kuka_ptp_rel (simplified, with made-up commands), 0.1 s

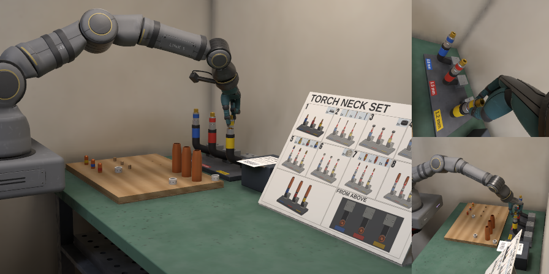R joints -7 57 -26 52 54 51 -60, 681 6 163, -1 -3 -100, 86 50 -2, 7, tips 13 24 105, 13 51 105, 6 37 53. Torso joints 570. Base. Camera -169 -1265 396, 51 84 -18, 86 -52 1

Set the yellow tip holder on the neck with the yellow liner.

GRIP(11.5)
SET_thumb({thumb_x -1.0, thumb_y -6.0, thumb_z 1.0})
SET_index({index_x 0.0, index_y 5.6, index_z 1.0})
